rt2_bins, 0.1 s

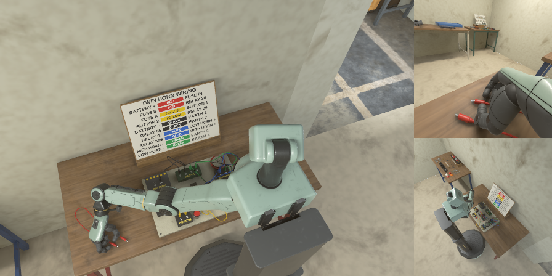R 271 530 3, -38 -28 -88, -58 81 0, 9, tips 22 36 128, 23 77 131, 7 52 89, -14 49 80. Base. Camera -294 327 1574, 51 -22 -83, -35 -93 3

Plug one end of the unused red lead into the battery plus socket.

0 128 128 126 128 128 128 236 128 128 128 128 128 128 128 128 128 128 128 128 128 128 128
